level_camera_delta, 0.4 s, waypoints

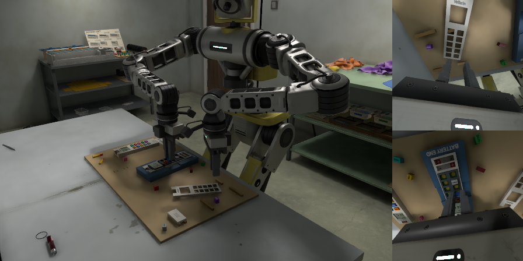R -99 476 955, 0 100 0, 65 0 -76, 13. L 44 465 835, 0 100 0, -14 0 99, 29. Base. Camera 1250, -1 38 93, 100 2 0

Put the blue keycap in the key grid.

R500509500500501500497 L500500500 B500500500
